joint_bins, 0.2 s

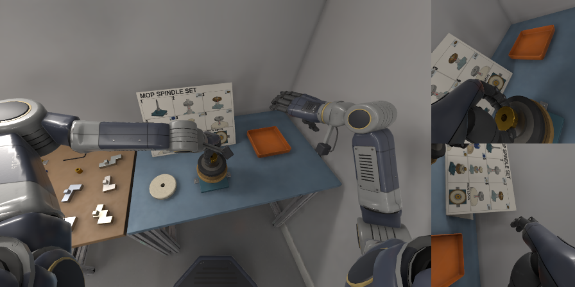R joints 57 49 -45 106 56 -75 -50, 562 -278 260, 59 -20 -78, 54 82 20, 96, tips 15 -36 106, 21 130 107, 4 130 108, -13 131 104, -31 125 83. L joints 28 94 -100 109 56 -62 68, 464 13 160, 0 0 -100, -91 41 0, 33, tips 15 -22 125, 24 -70 126, 6 -70 125, -10 -43 56, -22 -42 51. Torso joints 628. Base. Head 0 49. Camera 112 -1 636, 66 0 -75, 0 -100 0

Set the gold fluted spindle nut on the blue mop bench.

128 128 128 128 128 128 128 255 128 128 128 128 128 128 128 128 128 128 128 128 128 128 128 98 126 130 120 121 66 209 47 128 128 128 128 128 128 128 128 128 128 128 128 128 128 128 128 128 128 128 128 128
